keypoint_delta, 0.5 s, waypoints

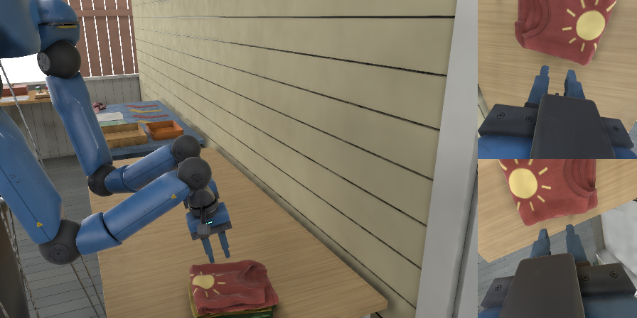R -64 551 897, 19 97 12, 96 -21 20, 28. L -98 550 1046, 21 98 -3, -95 20 -22, 28. Base. Camera 753, -1 33 95, 100 3 0

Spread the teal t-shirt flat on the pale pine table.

R500500500 L500500500 B489533510
